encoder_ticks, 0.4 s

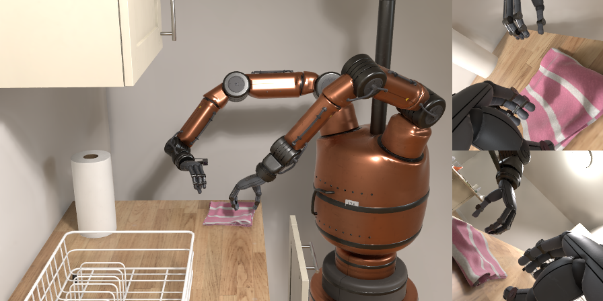R joints 44 69 11 61 -130 -76 45, 543 -281 969, 26 63 -74, 28 68 68, 30, tips 13 18 104, 18 60 106, 3 61 105, -11 61 103. L joints -11 62 9 96 24 -5 -65, 521 -100 958, 4 -4 -100, -64 77 -5, 41, tips 13 -13 104, 18 -66 106, 3 -66 105, -11 -66 102. Torso joints 236. Camera 1668 1024 1694, -65 -68 -33, -72 69 -1
2544,2830,2177,2743,572,1178,2555,30,13,18,104,18,60,106,3,61,105,-11,61,103,1920,2755,2148,3137,2316,1993,1303,41,13,-13,104,18,-66,106,3,-66,105,-11,-66,102,236

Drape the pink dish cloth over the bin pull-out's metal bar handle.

2543,2829,2177,2744,572,1178,2555,30,13,18,104,18,60,106,3,61,105,-11,61,103,1955,2812,2172,3114,2285,1963,1294,41,13,-13,104,18,-67,106,3,-66,105,-11,-66,102,236
